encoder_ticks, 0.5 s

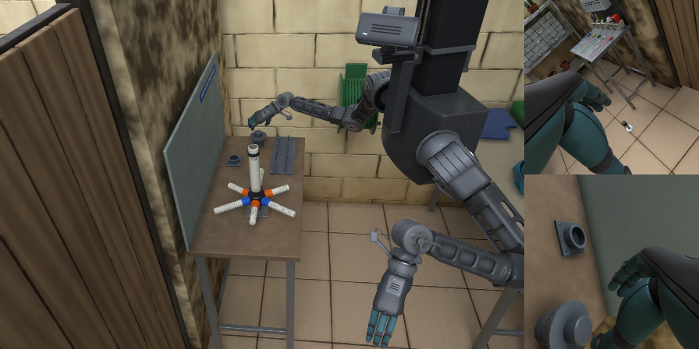R joints -7 35 39 78 47 -49 -68, 425 -750 947, 13 -54 -83, 97 23 0, 63, tips 15 8 124, 21 86 126, 4 85 126, -13 86 121. L joints -42 54 53 138 40 -95 62, 345 529 1163, 5 1 -100, -60 -80 -3, 96, tips 15 12 123, 21 -106 124, 4 -106 125, -13 -107 122. Torso joints 491. Base. Camera 679 1020 2054, -11 -77 -62, -98 18 -4
1971,2448,2488,2941,2578,1487,1275,63,15,8,124,21,86,126,4,85,126,-13,86,121,1575,2661,2656,3617,2500,968,2759,96,15,12,123,21,-106,124,4,-106,125,-13,-107,122,491,0,0,2048

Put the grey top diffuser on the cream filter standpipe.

1977,2441,2493,2905,2596,1507,1234,63,14,7,125,21,86,126,4,85,126,-13,85,121,1575,2662,2656,3617,2500,968,2760,96,15,12,123,21,-106,124,4,-106,125,-13,-107,122,491,0,0,2048
